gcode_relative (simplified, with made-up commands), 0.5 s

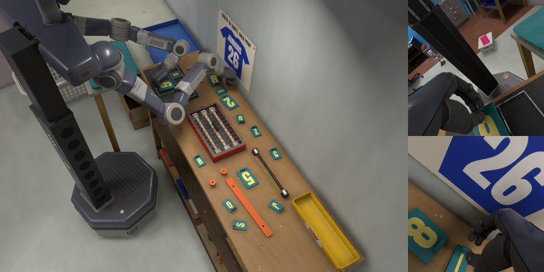R 617 -320 45, 0 0 -100, 95 -30 0, 16, tips 15 31 125, 24 62 126, 7 62 125, -10 40 66, -21 39 60. L 371 -91 57, -3 9 -100, 95 -32 -5, 3, tips 14 -39 124, 23 -56 124, 6 -56 125, -10 -43 56, -22 -42 51. Base. Camera -328 -1104 1243, 43 42 -80, 70 -71 0

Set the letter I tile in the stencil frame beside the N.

T1 G91 G1 X0.2 Y0.4 Z0.0 A0.0 B0.0 C0.0 S16.2
T2 G91 G1 X-1.2 Y-0.5 Z-7.1 A-0.1 B-0.4 C-0.7 S0.0
